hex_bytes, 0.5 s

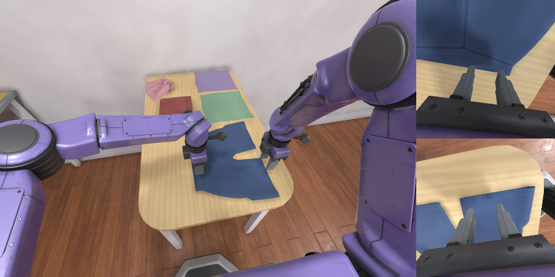R 223 549 349, 0 100 -1, 21 -1 -98, 40. L -36 550 330, 0 100 0, 20 0 -98, 40. Base. Head -10 50. Camera 1425, 0 76 64, 100 0 0

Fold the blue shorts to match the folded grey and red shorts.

8173028498088037E49CC7EB51B8467F47FE8019BB800800800800800
